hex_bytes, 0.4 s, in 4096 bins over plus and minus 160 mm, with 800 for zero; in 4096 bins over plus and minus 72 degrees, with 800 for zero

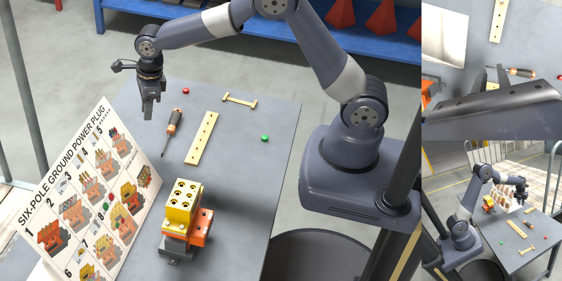R -138 925 1118, -9 100 -3, -25 1 97, 25. Base. Camera 1893, 3 68 74, 100 -4 0

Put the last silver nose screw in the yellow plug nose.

B60A08A387D781E9AEC60800800800
